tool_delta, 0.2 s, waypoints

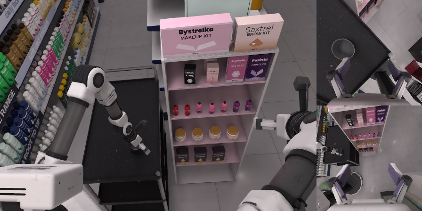R 254 548 381, 0 76 65, 100 4 -5, 96. L -198 1117 668, 25 97 7, 67 -12 -73, 96. Camera 2107, -8 76 64, 99 10 0

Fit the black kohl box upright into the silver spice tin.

R500501500500500500500 L444526532498502550500
